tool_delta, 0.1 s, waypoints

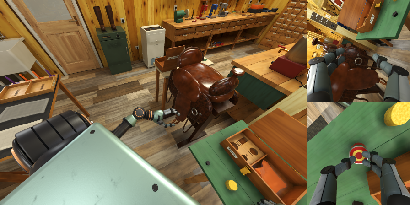R 513 693 -91, 0 100 1, 11 -1 99, 14, tips 0 -15 144, 12 15 146, -12 16 145. L 135 570 339, 96 29 2, -25 85 -46, 67, tips 0 43 145, 12 -42 147, -12 -41 147. Base. Camera 756, 0 77 64, 100 0 0

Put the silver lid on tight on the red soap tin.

R500499503500500500510t500494502i500504502m500504502 L500500499500501500501t500500500i500501500m500500500 B500500500
